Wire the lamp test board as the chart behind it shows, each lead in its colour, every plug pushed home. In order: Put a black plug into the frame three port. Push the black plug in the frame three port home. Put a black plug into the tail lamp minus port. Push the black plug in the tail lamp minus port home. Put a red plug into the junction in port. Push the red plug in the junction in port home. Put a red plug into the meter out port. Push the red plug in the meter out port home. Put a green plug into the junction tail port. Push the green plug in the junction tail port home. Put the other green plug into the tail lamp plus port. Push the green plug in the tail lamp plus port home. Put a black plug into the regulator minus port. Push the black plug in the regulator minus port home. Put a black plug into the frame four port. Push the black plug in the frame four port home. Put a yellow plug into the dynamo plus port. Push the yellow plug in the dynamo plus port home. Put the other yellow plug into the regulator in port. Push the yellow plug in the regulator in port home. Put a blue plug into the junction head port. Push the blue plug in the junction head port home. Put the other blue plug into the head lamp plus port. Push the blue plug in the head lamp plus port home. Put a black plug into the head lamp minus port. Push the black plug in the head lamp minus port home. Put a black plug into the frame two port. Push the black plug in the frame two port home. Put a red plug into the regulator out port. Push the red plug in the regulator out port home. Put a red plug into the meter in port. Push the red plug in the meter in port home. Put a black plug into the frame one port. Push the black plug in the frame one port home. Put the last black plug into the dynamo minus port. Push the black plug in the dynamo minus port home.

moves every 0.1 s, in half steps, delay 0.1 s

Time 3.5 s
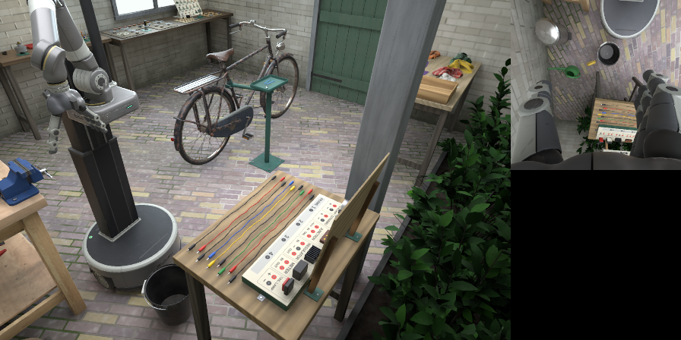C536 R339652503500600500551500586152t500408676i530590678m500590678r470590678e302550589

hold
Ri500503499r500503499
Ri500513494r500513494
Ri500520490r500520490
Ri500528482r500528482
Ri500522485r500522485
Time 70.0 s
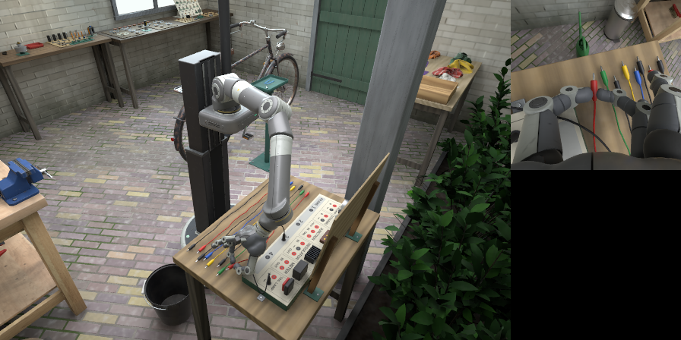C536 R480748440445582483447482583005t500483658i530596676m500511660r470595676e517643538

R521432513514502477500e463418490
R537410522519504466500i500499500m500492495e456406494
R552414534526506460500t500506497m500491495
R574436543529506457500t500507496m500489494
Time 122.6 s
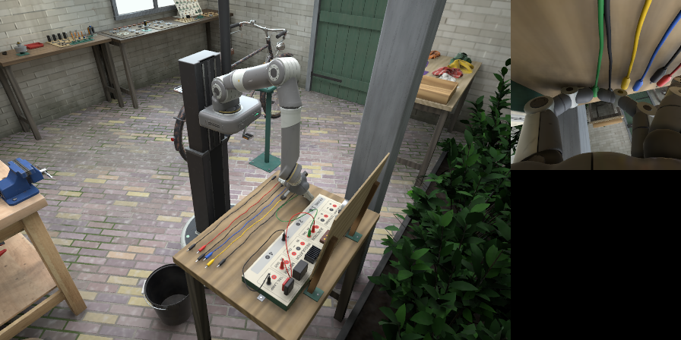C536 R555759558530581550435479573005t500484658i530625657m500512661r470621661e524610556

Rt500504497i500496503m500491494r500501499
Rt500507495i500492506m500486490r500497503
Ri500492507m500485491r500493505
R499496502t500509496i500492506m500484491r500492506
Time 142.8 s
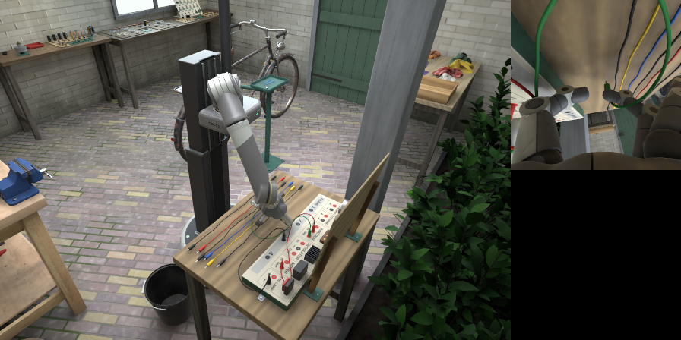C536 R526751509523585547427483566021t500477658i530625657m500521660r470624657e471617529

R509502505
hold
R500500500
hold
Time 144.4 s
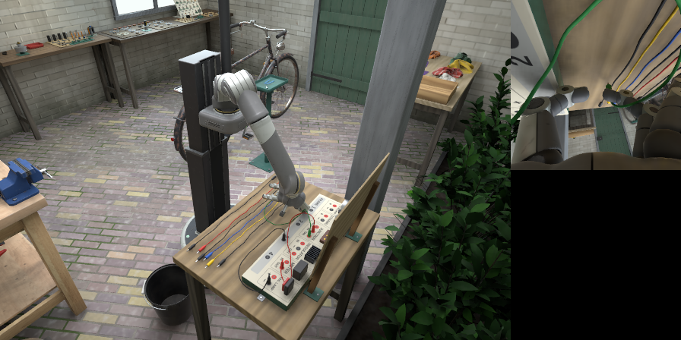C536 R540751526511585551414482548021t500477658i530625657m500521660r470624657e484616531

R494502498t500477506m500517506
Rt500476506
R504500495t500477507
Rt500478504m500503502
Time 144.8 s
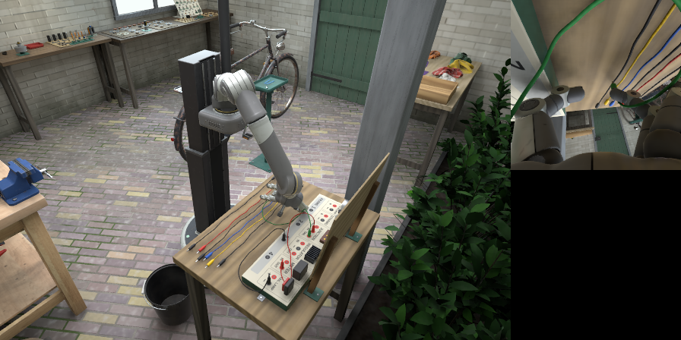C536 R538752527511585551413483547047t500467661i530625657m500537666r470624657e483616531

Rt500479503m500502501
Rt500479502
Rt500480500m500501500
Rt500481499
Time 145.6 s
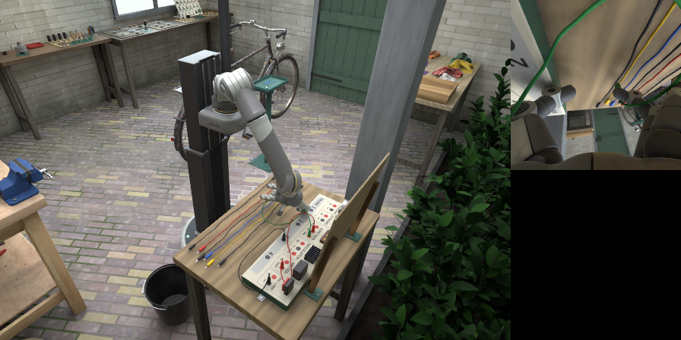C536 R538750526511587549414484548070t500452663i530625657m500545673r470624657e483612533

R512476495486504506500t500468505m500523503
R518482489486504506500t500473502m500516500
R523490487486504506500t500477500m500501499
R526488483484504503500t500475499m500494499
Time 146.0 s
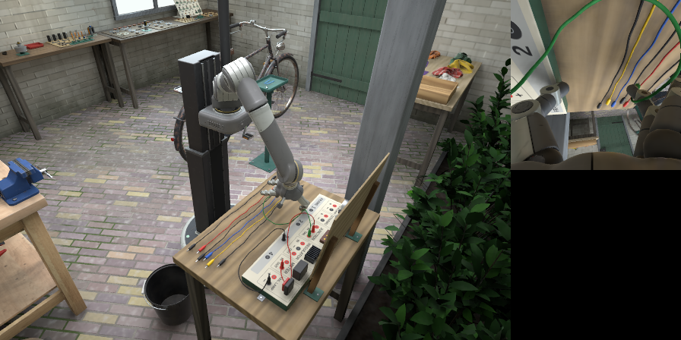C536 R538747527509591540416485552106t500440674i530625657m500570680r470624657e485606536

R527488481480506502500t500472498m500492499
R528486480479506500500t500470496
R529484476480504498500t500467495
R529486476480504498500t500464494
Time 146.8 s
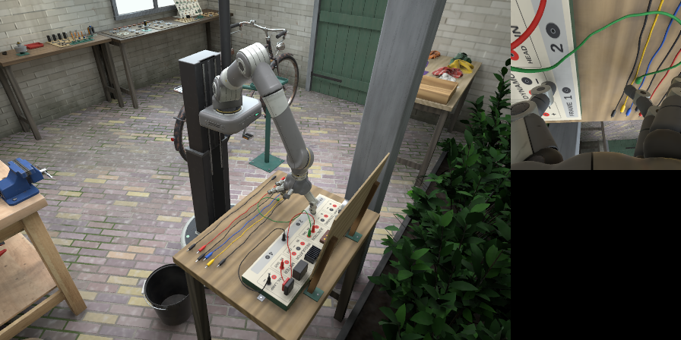C536 R545744523506598518420494560117t500423674i530625657m500563678r470625657e497596548

R509500492t500508501
R510500495
R510500495
R508500496t500502500
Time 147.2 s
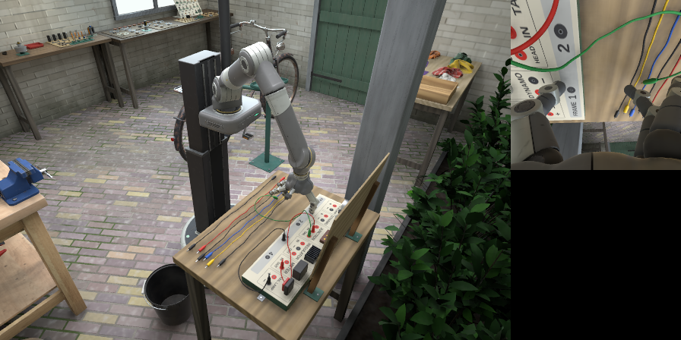C536 R547744521506598517420494560107t500433676i530625657m500563678r470625657e499596548

hold
Rt500501500
R500500500
hold
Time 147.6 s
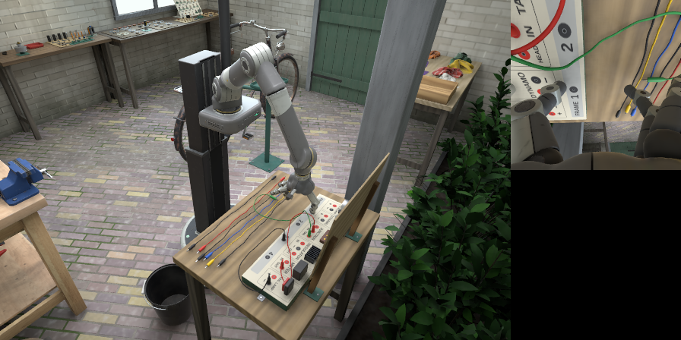C536 R548744521506598517420494560106t500434676i530625657m500563678r470625657e499597548

hold
R486490512502510501500t500508500m500492500
R469482526502522501500t500512500m500489500e496466526
R457478535502530501500m500489500e500456538
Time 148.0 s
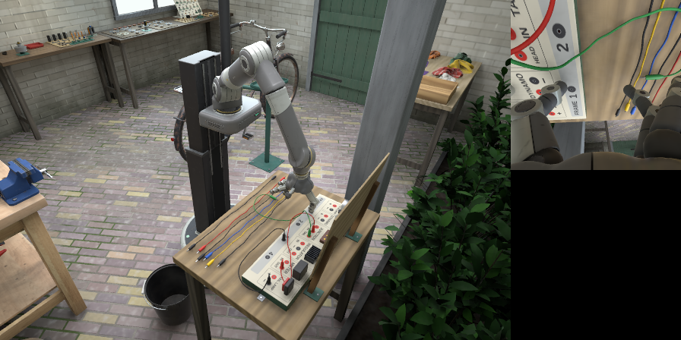C536 R546742523506598517424494565099t500437676i530625657m500560678r470625657e498595548

R458482539502532501500t500508500m500489499e500458538
R462490532504534499500m500488493e500468532
R466496527504534499500t500504500m500488489e501478523
R470502526504534501500t500507497m500487484e501484517
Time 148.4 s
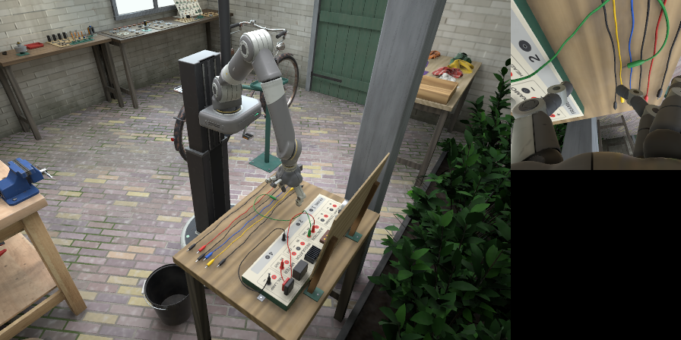C536 R536739531512598517445492583072t500447676i530625657m500542672r470625657e498586557

R470504526504534501500t500512490m500489488e501486515
R470506526504534501500t500512487m500489493e502488513
R469508526502534501500t500512485m500490498e500490513
R468508527502534501500t500510489m500494499e497490510
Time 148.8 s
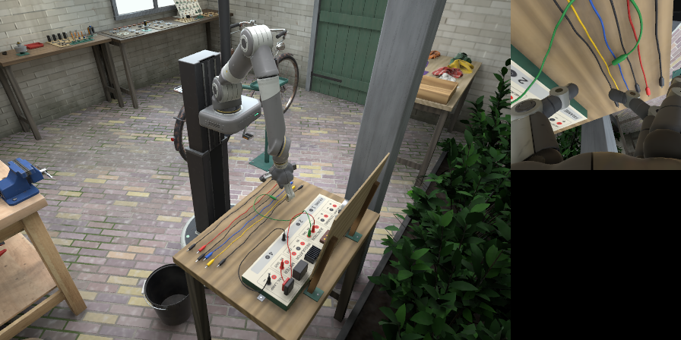C536 R531740536515598516466490594048t500459666i530625657m500530661r470625657e498583560

R468508527504534501500t500507494m500494500e496492507
R469506526504534501500t500505498m500495500e494492506
R470508526502534501500t500504500m500496500e492494504
R473512525503534499500t500504501e490498497
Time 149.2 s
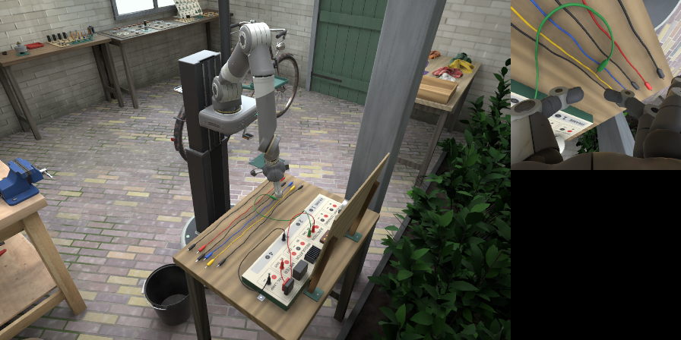C536 R523742542519597512496488599030t500469657i530625657m500522660r470625657e497581562

R476516522504532499500t500505501e483504486
R485522514504528501500t500503500m500498499
R494526506502524501500t500505499i500497502m500494497r500498502
R497520503500514500500t500501500i500499500m500499499r500500499
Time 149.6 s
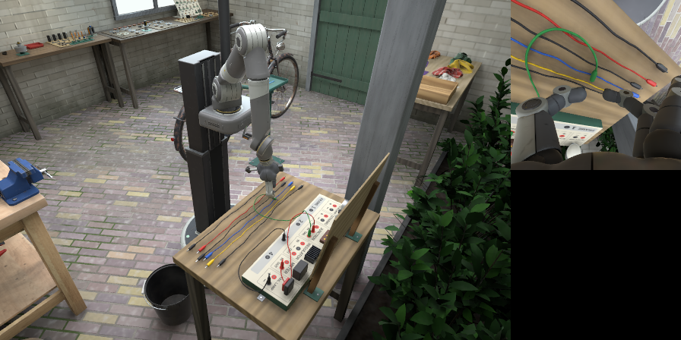C536 R520746545521597510516486598025t500473658i530625657m500521660r470625657e494582559

R498510499500506500500t500504499i500497502m500495498r500498501
Rt500502501i500502498m500503502r500502498
Rr500505496
Rr500505496
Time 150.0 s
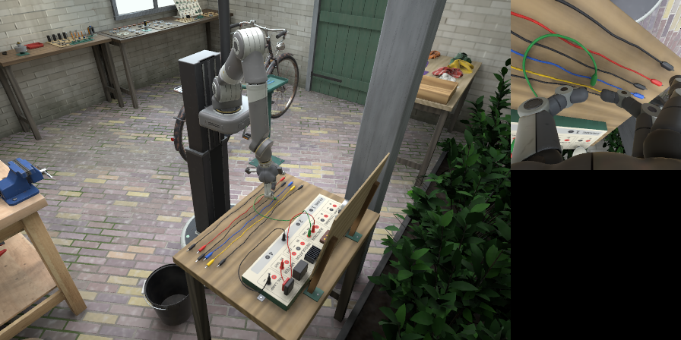C536 R520748545522597509521486597019t500476658i530623658m500518659r470620661e492584555

Rr500504497
R500502500m500501500
R502512501501506498500
R501522503499514497500
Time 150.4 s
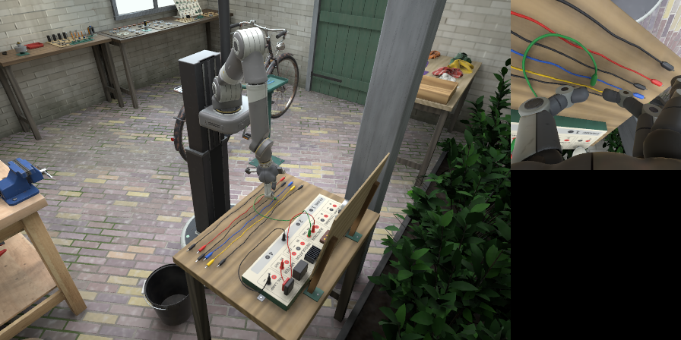C536 R520749545522597509521486597021t500476658i530624657m500521660r470624657e492585555

R499526502498514499500
R498524499500508500500
R500526500501504498500
R502524501
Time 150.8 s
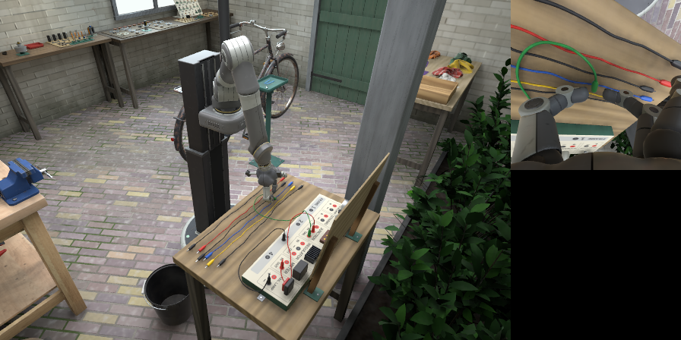C536 R520755546523597507529486595022t500476658i530624657m500521660r470625657e478593544

R498512499
R500504500
hold
Rt500505500m500496500
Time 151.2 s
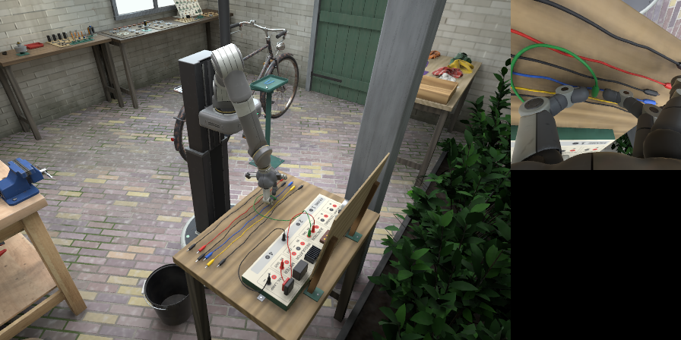C536 R520757546524597507529486595022t500476658i530624657m500521660r470625657e473596541

Rt500506500m500495500
Rm500495500
Rt500504500m500495500
Rt500503500m500495500
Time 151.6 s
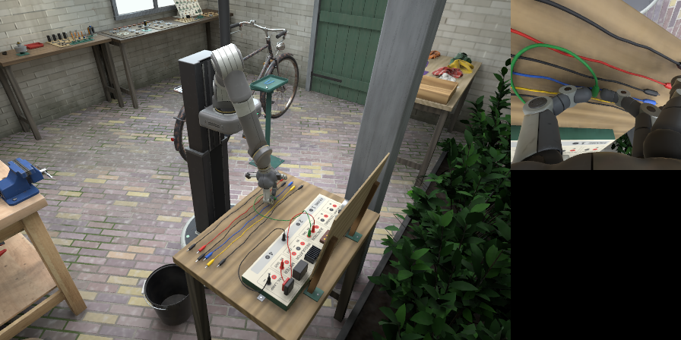C536 R520757546524597507529486595012t500481658i530624657m500517660r470625657e473596541

Rt500503500m500495500
Rt500504500m500495500
Rt500504499m500495499
Rt500502498i500499501m500495497r500498502
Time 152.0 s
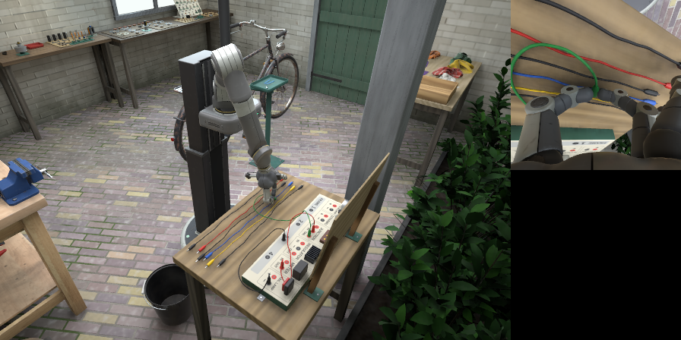C536 R520757546524597507529486595005t500484659i530624657m500512661r470625657e473596541

Rt500505496i500497503m500490494r500493506
R500498500t500506495i500493505m500489492
R499490502t500504497i500492506m500493496r500492506
R497478503i500492506r500492506
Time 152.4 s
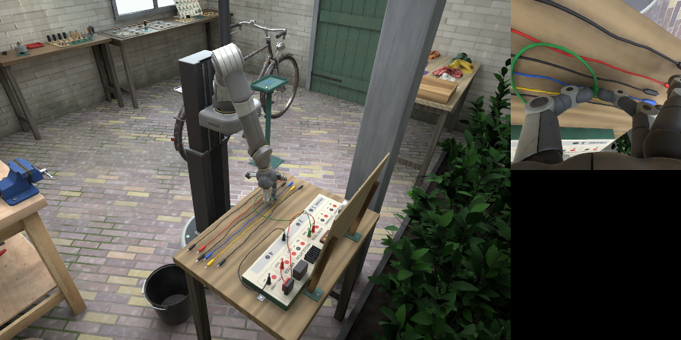C536 R520756546524597507529486595005t500483658i530618662m500512660r470618662e474595542

R488468505i500492505r500492506
R479464508i500492505r500492505
R470464509i500492505r500492505
R470468509r500492505
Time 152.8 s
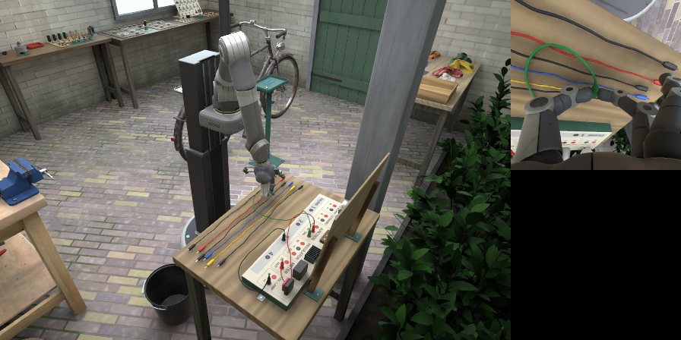C536 R515749547524597507529486595005t500483658i530609668m500512660r470608669e479585551

R481480506i500495503r500492505
R493492502i500495503r500492505
R497500501i500495503r500493503
Ri500495503r500496502
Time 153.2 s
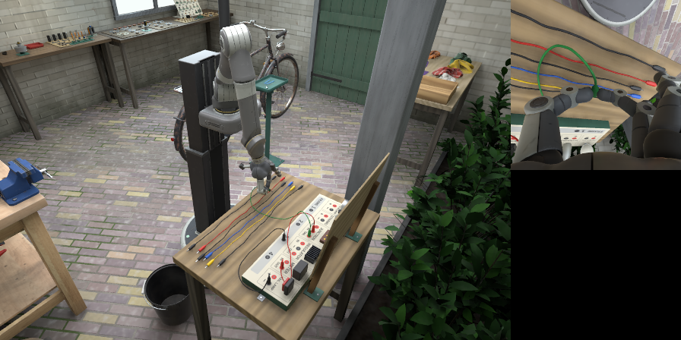C536 R513746548524597507529486595005t500483658i530603671m500512660r470599675e480582554

Ri500495503r500497501
Ri500495503r500497501
R501498498499500502500
R500484494496494505500i500496503
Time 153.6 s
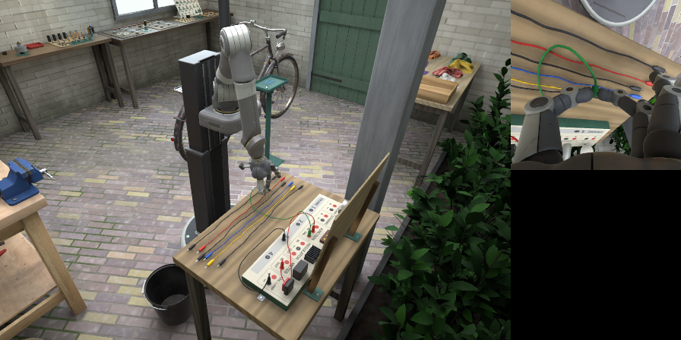C536 R513746548523597507529486595005t500483658i530598675m500512660r470595676e481582555

R502468488495490509500
R504462487495488509500m500493496
R503462484494486511500t500505497m500491495
R502464475494484513500i500499500m500493496
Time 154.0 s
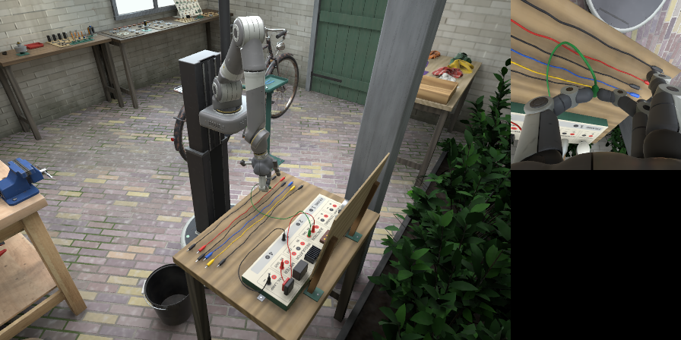C536 R513738545517598505521492597005t500483658i530595677m500512660r470594676e494575568

R504462468491482514500m500491495
R505462466491480516500t500506496m500490494
R504464461490480518500t500507495m500488493
R504472442489476522500t500508495m500487492
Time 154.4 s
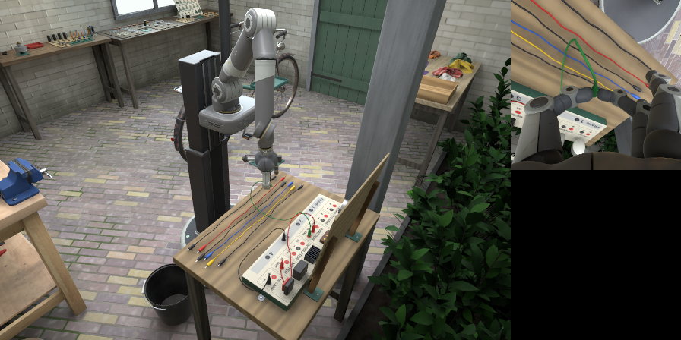C536 R513730537505600500507500600005t500483658i530594677m500512660r470594676e504572581

R506480422486470525500t500509494m500485491
R507488406483466526500e589544529
R507494393483464528500t500510494m500484491e606566528
R508498385481462532500e613584526
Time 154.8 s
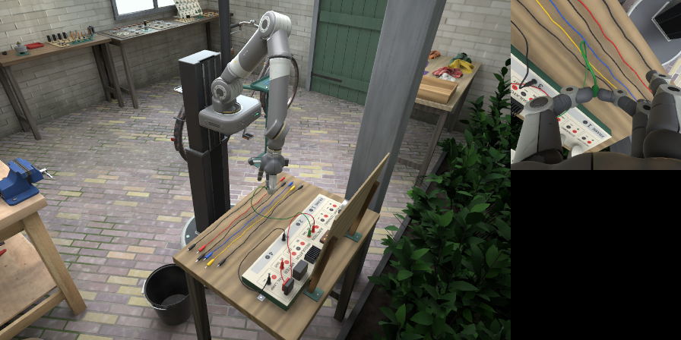C536 R514726520490599490485509598005t500483658i530594676m500512660r470594676e516577586

R509498381479460531500e610596525
R509498381479458531500e596602521
R507498382479458531500e572594504
R504498384479460531500e548580488
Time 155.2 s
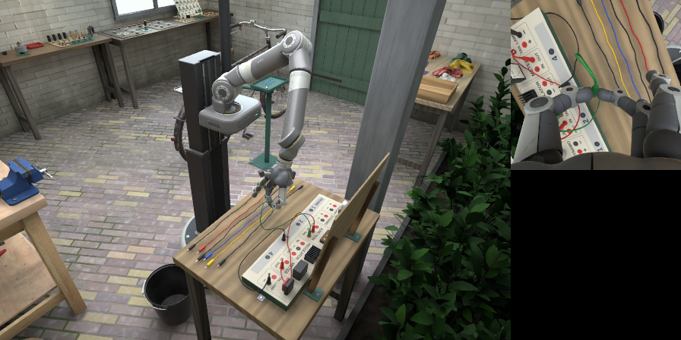C536 R516725494474592471453514587005t500483658i530594676m500512660r470594676e538597590

R503500381479460531500
R503502381480460529500
R502500383480458529500
R502500383480458529500
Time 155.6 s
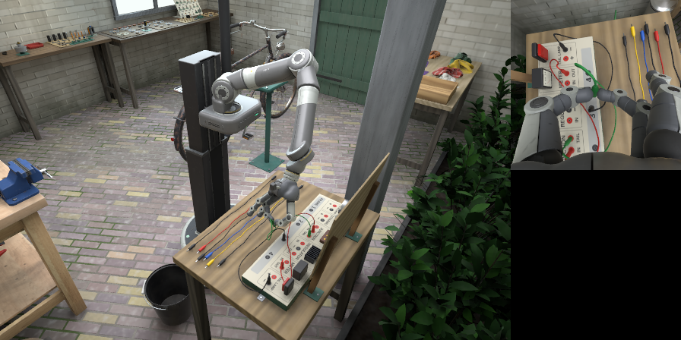C536 R517724464466578447424510564005t500483658i530594676m500512660r470594676e547617584

R500502382480460529500
R500508389478460529500
R499518401480460529500
R497534423484466524500
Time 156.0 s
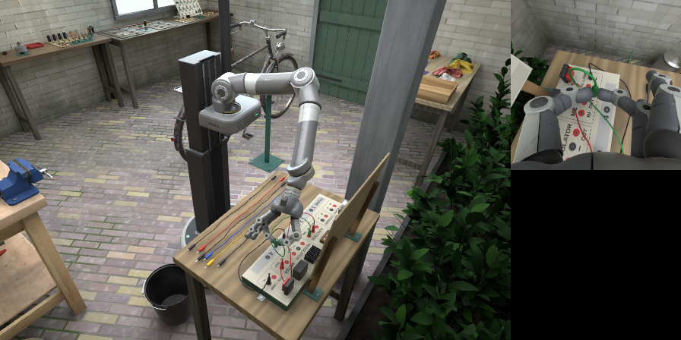C536 R518724442468563429409500541005t500483658i530594676m500512660r470594676e549629578

R496556448489478515500
R495568471493486508500
R495572488494492504500
R492558498495496503500
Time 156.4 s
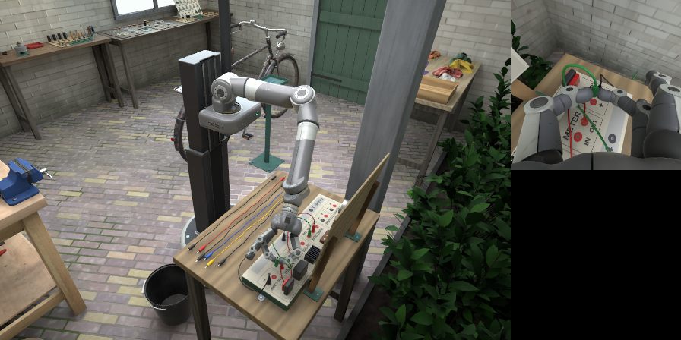C536 R518735432473555421404492527005t500483658i530594676m500512661r470594676e549646572

R496534501
R497512501500498500500t500508496i500499500m500488494
R497504501t500506497m500492496r500499500
hold
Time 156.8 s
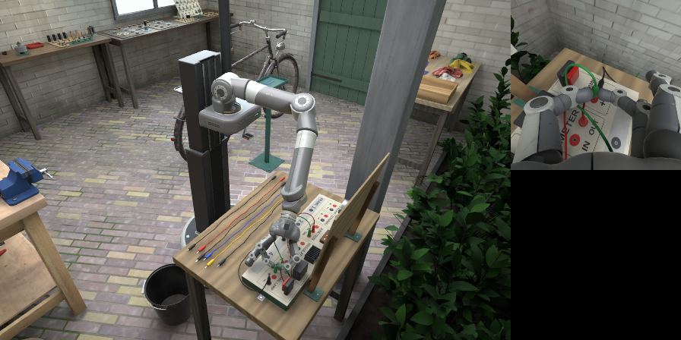C536 R518741432474553420404491525005t500483659i530593677m500512661r470594676e549654572

Ri500501500r500501500
Rr500501500
Rm500490495r500501500
R498504499500492500500t500508496m500489494
R496508501499484502500
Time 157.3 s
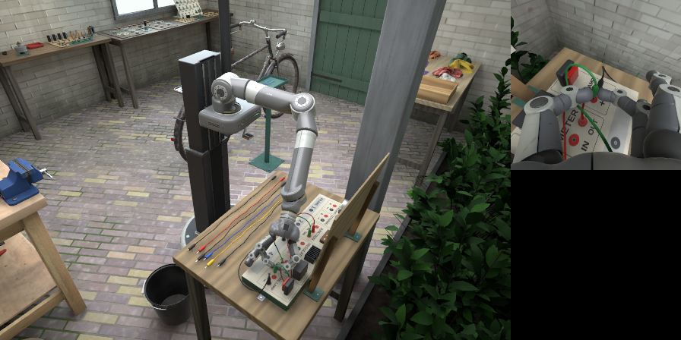C536 R518741432475553419403491525005t500483659i530595676m500512661r470595676e549654572

R494508500499482502500m500488493
R497510501499484502500
R500510500499490502500
R498510499
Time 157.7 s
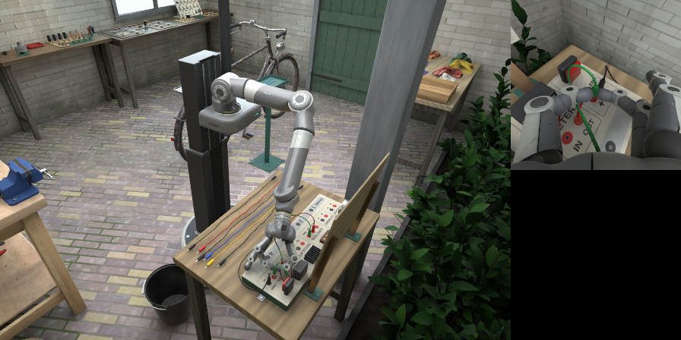C536 R517744432484553416401489512005t500483659i530594677m500512661r470595676e547650568

R500508500
R500508500
R500506500
R500504500t500509495m500487493
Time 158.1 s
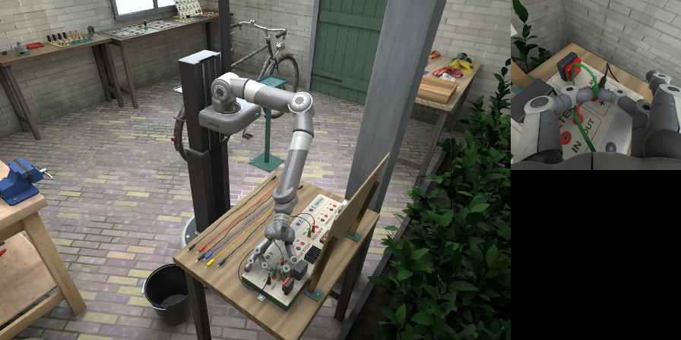C536 R517745432484552416401489512005t500483659i530594677m500512661r470595676e547652568

Rt500510494m500485491
Rt500511493m500483489
Rt500513492m500480488
Rt500514491m500478486
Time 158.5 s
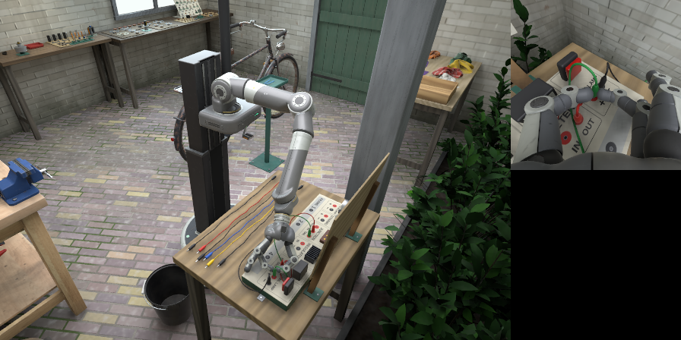C536 R517745432484553416401490512005t500483659i530594677m500512661r470595676e546651568

Rt500516490m500476484
R497502501501500503500
R497502501501500504500
R496502501501502504500
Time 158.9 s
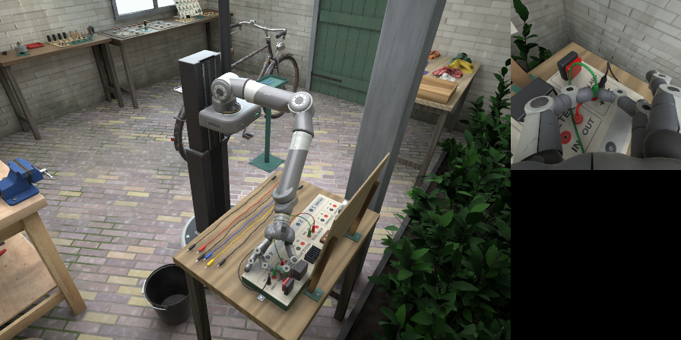C536 R517745432484553416401488511005t500483659i530594677m500511661r470595676e547652568

R493502502501502504500
R495502503501500504500
R495504503
R496506501
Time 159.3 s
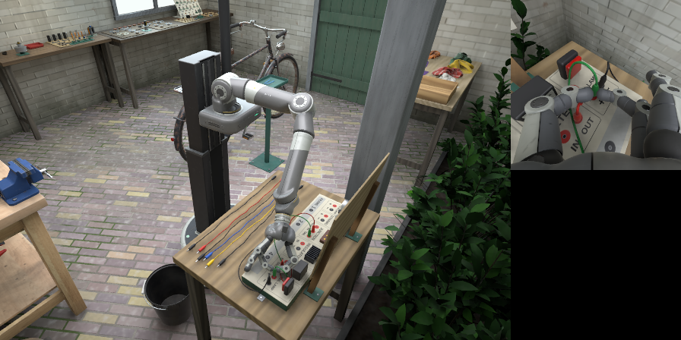C536 R517745432483553417402486511004t500483659i530594677m500511661r470595676e547653569

R496508501
R496508501
hold
R496506501
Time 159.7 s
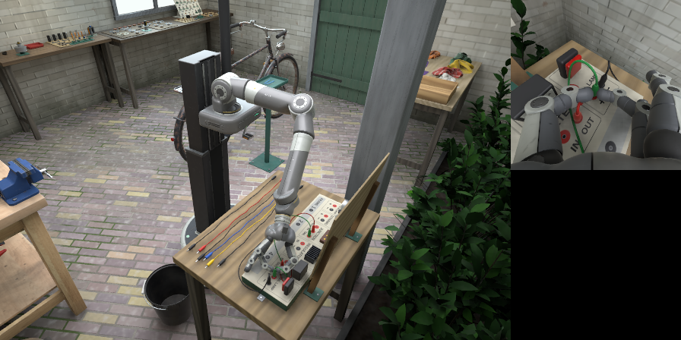C536 R517746432483552417402485511004t500483659i530594677m500511661r470595676e547654569

hold
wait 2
R496504501t500511493i500508496m500484489r500506497
R498502499t500502497i500517491m500497496r500513493
R498500499503500499500t500495499i500528482m500507498r500522487
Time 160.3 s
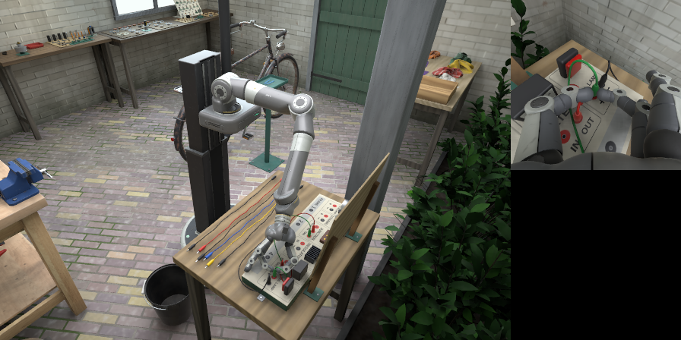C536 R517746432482552417402485511004t500483659i530598675m500511661r470597675e547654569

R498500499513496498500t500494500m500509499r500523485
R497498497526494498500t500494500i500512490m500510500r500518487
R497496495532492498500t500495500i500505495m500505501
R501496496535490497500m500501500
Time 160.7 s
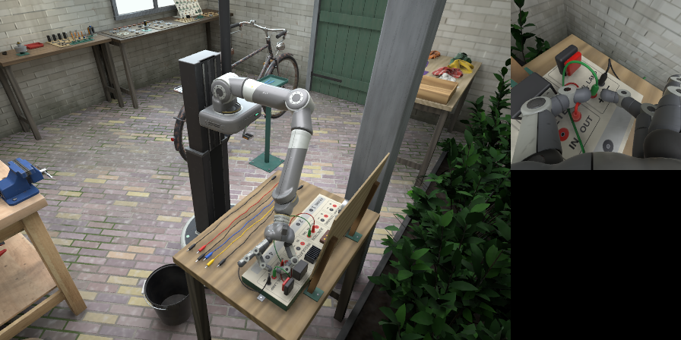C536 R516747432485563424401485507018t500478658i530622659m500520660r470623659e538637558

R501494496535490497500
R500492494533490496500m500499500
R500494494533490496500t500501500e376444428
R500494494535488497500e378464435
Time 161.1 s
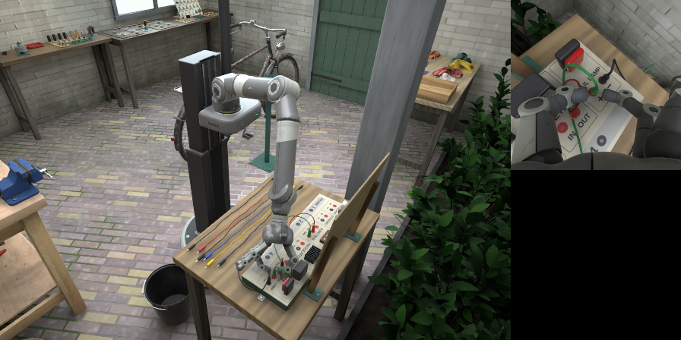C536 R517747432491580440401486496020t500476658i530624657m500520660r470624657e516622543

R498492493535490495500t500502500
R499496496535490495500
R500498494535490497500
R499500496535490495500
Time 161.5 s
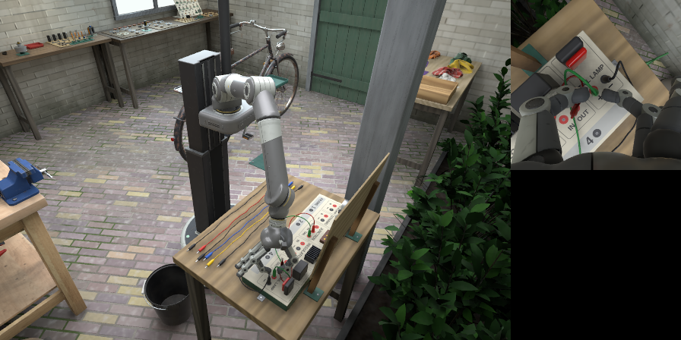C536 R517746431497592461401490486018t500478658i530624657m500520660r470624657e497623532

R497500495533490494500
R497500495531492495500
R501500498520494498500
R502502501509498499500
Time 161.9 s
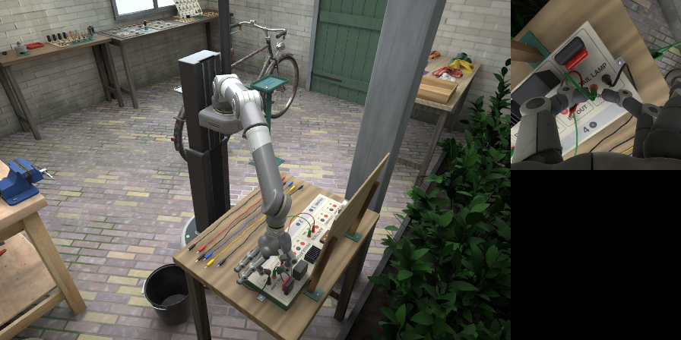C536 R516746430501599484402497478018t500478658i530624657m500520660r470624657e490636527

R501500503
hold
hold
hold
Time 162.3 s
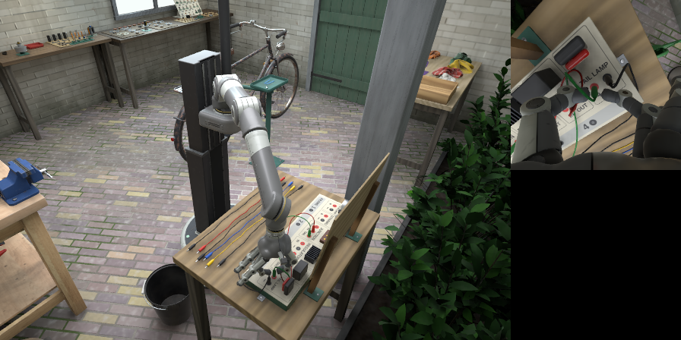C536 R517746430501599486403498478018t500478658i530624657m500520660r470624657e490637527

Rt500503500m500497500
Rt500504500m500495500
Rt500504500
Rt500504500m500495500
Rt500500501m500495500
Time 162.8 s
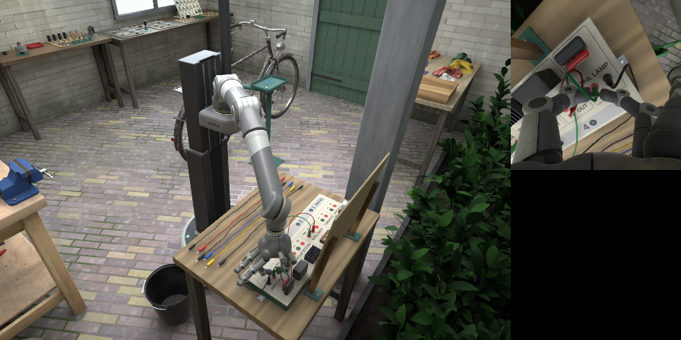C536 R517746430501599486403498478010t500482658i530624657m500515660r470624657e490637527

Rt500502499i500500501m500495498
Rt500510494i500496504m500483490r500497503
Rt500518489i500493506m500473481r500493506
Rt500520487i500493506m500470478r500491508
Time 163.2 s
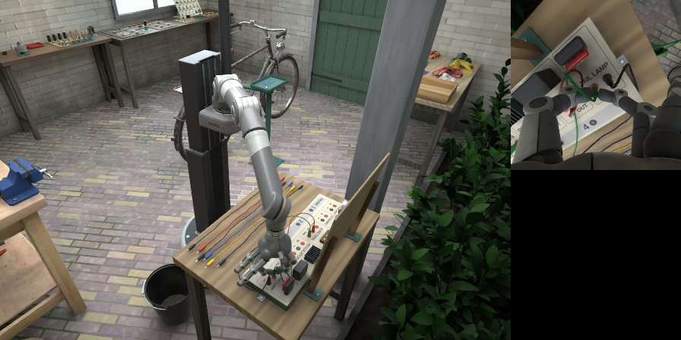C536 R517746430501599486403498478006t500483657i530623659m500512659r470623658e490637527

Rt500520488i500492506r500492506
R500500500i500492506r500492506
R500504500i500492506r500493505
R500508500i500492505m500470478
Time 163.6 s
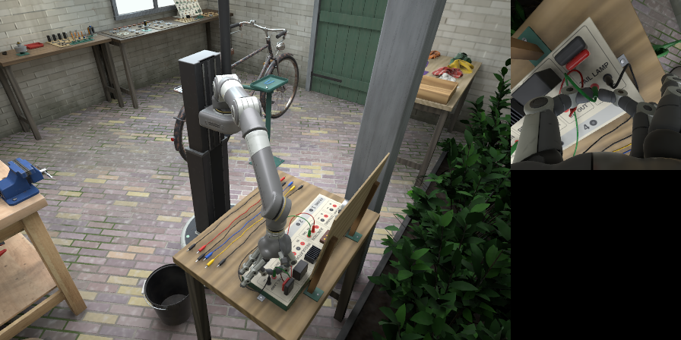C536 R517746430501599486403498478005t500484657i530613666m500513659r470610669e490637527

R499516502i500492505
R499520502i500492505r500501499
R499524504i500492505
R499528504
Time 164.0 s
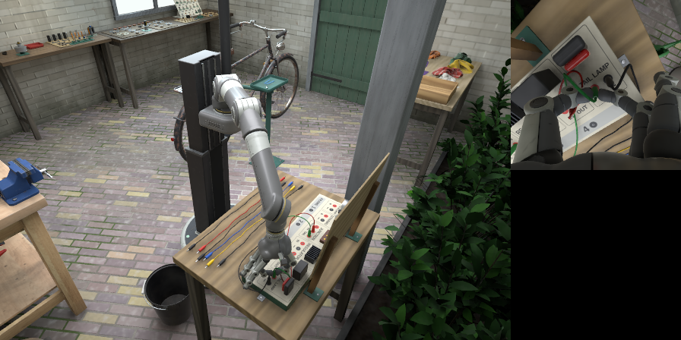C536 R517748430502599485403498478006t500484657i530603673m500513659r470604673e490639527

R497526503
hold
hold
R497522503t500518489i500502499m500471481r500503498
R499516502500500500500t500510494i500511493m500483490r500510494
